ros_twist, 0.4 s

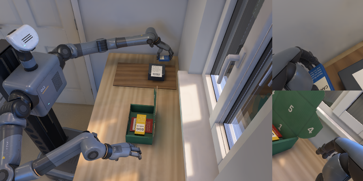R 621 -235 959, 22 11 -97, 86 45 25, 94, tips 17 -8 123, 29 101 125, 6 102 124, -18 102 121. L 682 584 929, 6 -6 -100, -97 -23 -5, 75, tips 17 2 124, 28 -90 125, 6 -91 124, -16 -90 121. Base. Camera 766 -642 1896, -16 65 -74, 97 24 0

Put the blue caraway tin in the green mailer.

right_twist: {linear: {x: 0.000, y: 0.000, z: 0.000}, angular: {x: 0.00, y: 0.00, z: 0.00}}
right_gripper: {position: 0.093}
right_thumb: {thumb_x: 0.000, thumb_y: 0.000, thumb_z: 0.000}
right_index: {index_x: 0.000, index_y: 0.000, index_z: 0.000}
right_middle: {middle_x: 0.000, middle_y: 0.000, middle_z: 0.000}
right_ring: {ring_x: 0.000, ring_y: 0.000, ring_z: 0.000}
left_twist: {linear: {x: -0.008, y: -0.002, z: 0.061}, angular: {x: 0.00, y: 0.00, z: 0.00}}
left_gripper: {position: 0.061}
left_thumb: {thumb_x: 0.000, thumb_y: 0.000, thumb_z: 0.000}
left_index: {index_x: 0.000, index_y: 0.000, index_z: 0.000}
left_middle: {middle_x: 0.000, middle_y: 0.000, middle_z: 0.000}
left_ring: {ring_x: 0.000, ring_y: 0.000, ring_z: 0.000}
cmd_vel: {linear: {x: 0.000, y: 0.000}, angular: {z: 0.000}}
